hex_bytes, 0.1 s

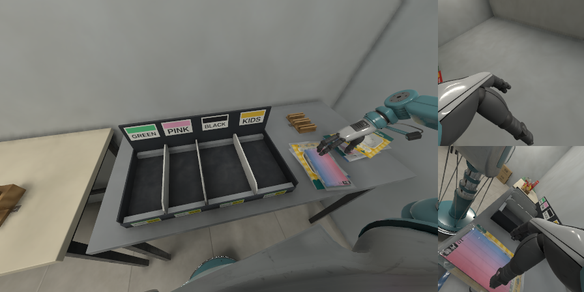R 448 435 364, -6 100 -1, -99 -6 -9, 96, tips 15 -9 124, 21 102 125, 4 102 125. L -332 -197 -40, 19 -24 95, 96 24 -13, 96, tips 15 12 123, 21 -106 124, 4 -106 125. Base. Head -20 48. Camera 555, 0 74 67, 100 0 0

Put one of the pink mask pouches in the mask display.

7FA7FA82D80C801800006800800800800800800800800800800800800800800800000800800800800800800800800800800800800800800
